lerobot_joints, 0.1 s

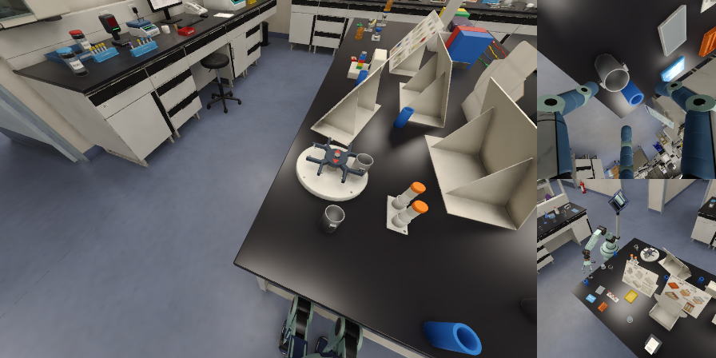R joints 78 25 84 32 42 -36, 198 -626 153, 28 -42 -86, 46 -72 51, 88, tips 0 -52 146, 46 26 146, -45 26 147. Torso joints 128. Base. Head 23 53. Camera 56 239 549, 55 23 -80, 39 -92 0
{"j1.pos": 77.6, "j2.pos": 25.2, "j3.pos": 84.1, "j4.pos": 31.7, "j5.pos": 42.2, "j6.pos": -36.0, "grip.pos": 62, "thumb_x.pos": 0.0, "thumb_y.pos": -51.9, "thumb_z.pos": 146.3, "index_x.pos": 45.6, "index_y.pos": 25.8, "index_z.pos": 146.2, "middle_x.pos": -45.3, "middle_y.pos": 25.9, "middle_z.pos": 146.6, "t1.pos": 128.1, "forward.pos": 0.0, "left.pos": 0.0, "turn_left.pos": 0.0, "pan.pos": 22.7, "tilt.pos": 53.2}

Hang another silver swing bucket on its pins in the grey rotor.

{"j1.pos": 77.5, "j2.pos": 25.1, "j3.pos": 84.2, "j4.pos": 31.7, "j5.pos": 42.0, "j6.pos": -36.0, "grip.pos": 60, "thumb_x.pos": 0.0, "thumb_y.pos": -48.9, "thumb_z.pos": 146.3, "index_x.pos": 42.6, "index_y.pos": 24.7, "index_z.pos": 146.2, "middle_x.pos": -43.3, "middle_y.pos": 24.9, "middle_z.pos": 146.6, "t1.pos": 128.1, "forward.pos": -0.1, "left.pos": -0.2, "turn_left.pos": 0.0, "pan.pos": 22.7, "tilt.pos": 53.2}
